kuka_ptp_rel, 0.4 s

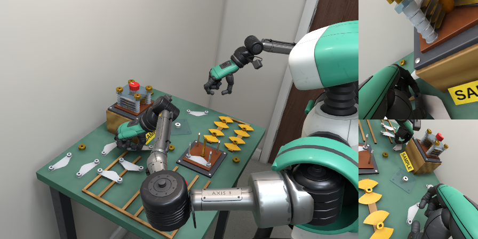R joints 103 88 -83 125 96 -58 -3, 467 -260 103, 2 1 -100, 77 63 2, 15, tips 18 26 107, 17 68 108, 6 44 74, -10 40 66, -21 39 59. L joints 89 32 -82 97 38 -87 80, 616 92 13, 5 5 -100, -96 -28 -6, 2, tips 18 -34 106, 18 -58 108, 6 -43 69, -10 -40 62, -21 -40 55. Torso joints 166. Base. Camera 127 748 709, 36 -74 -57, -87 -48 8

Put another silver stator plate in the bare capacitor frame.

L: PTP_REL {A1 1.23, A2 0.02, A3 1.42, A4 0.56, A5 1.33, A6 -1.76, A7 -1.06}
L: GRIP(0.0)
L: SET_middle({middle_x 0.1, middle_y -0.1, middle_z -4.5})
L: SET_ring({ring_x 0.1, ring_y -0.8, ring_z -4.0})
L: SET_little({little_x -1.1, little_y -1.4, little_z -2.6})
